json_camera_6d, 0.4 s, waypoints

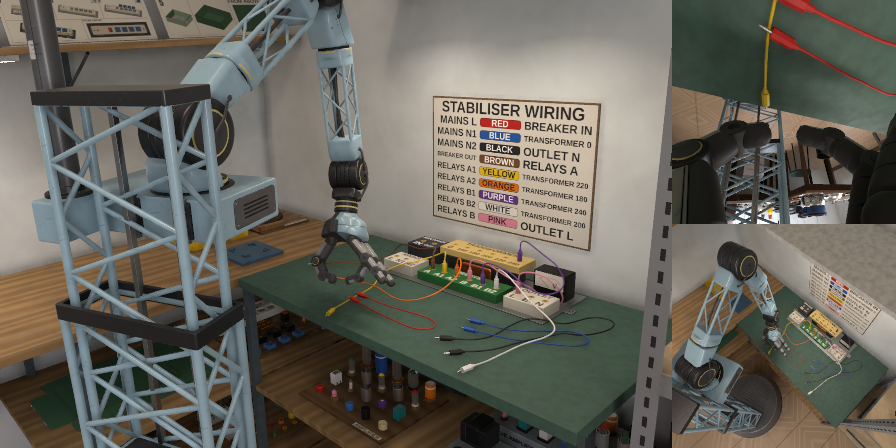R 12 147 1542, -7 99 -14, 88 -1 -47, 26, tips 0 -25 158, 30 122 159, 0 23 160, -30 124 157. Camera 1505, -5 -96 -29
{"arm": {"position": [0.012, 0.147, 1.542], "rotation": [0.469, 0.158, 0.869, 0.881, -0.005, -0.474], "gripper": 0.026, "thumb": [0.000, -0.025, 0.158], "index": [0.030, 0.122, 0.159], "middle": [0.000, 0.023, 0.160], "ring": [-0.030, 0.124, 0.157]}}

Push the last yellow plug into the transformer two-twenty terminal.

{"arm": {"position": [-0.013, 0.172, 1.539], "rotation": [0.445, 0.202, 0.872, 0.893, -0.031, -0.449], "gripper": 0.026, "thumb": [0.000, -0.025, 0.158], "index": [0.030, 0.125, 0.156], "middle": [0.000, 0.024, 0.160], "ring": [-0.030, 0.125, 0.156]}}
